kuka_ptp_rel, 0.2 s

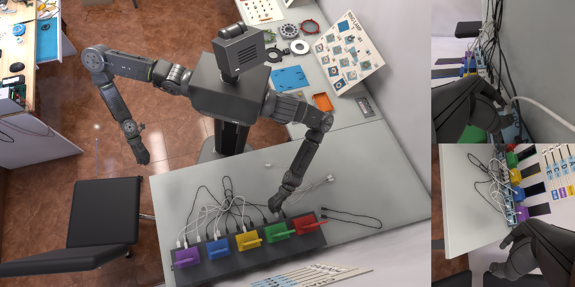R joints 2 101 -54 128 143 7 -113, 336 -340 966, 39 -18 -90, 42 91 0, 15, tips 13 20 105, 13 59 105, 6 37 62, -8 34 55, -18 33 50. L joints -36 40 -2 103 56 -9 -83, 353 352 824, 60 37 -71, -52 85 0, 5, tips 13 -27 104, 13 -52 105, 6 -38 52, -8 -36 47, -18 -35 43. Torso joints 857. Base. Camera 585 119 2103, -36 -12 -93, -30 95 -1

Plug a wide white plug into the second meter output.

R: PTP_REL {A1 0.14, A2 0.01, A3 -0.15, A4 0.02, A5 -0.09, A6 0.00, A7 0.07}
L: PTP_REL {A1 0.92, A2 0.66, A3 -1.65, A4 -1.25, A5 0.85, A6 2.87, A7 -0.14}
L: GRIP(0.0)
